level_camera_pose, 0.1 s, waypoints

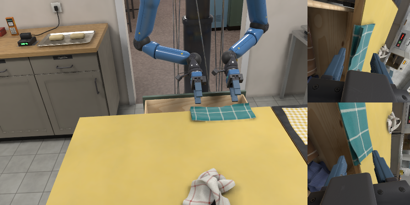R 163 710 1121, 0 50 -87, 0 -87 -50, 57. L 342 712 1122, -1 50 -87, 0 -87 -50, 56. Base. Camera 1547, -4 54 84, 100 7 0
R541677530500550413500413450057 L585678531499550413500413450056 B500500500

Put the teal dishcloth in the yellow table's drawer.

R541678529500550413500413450057 L585679530499550413500413450059 B500499500
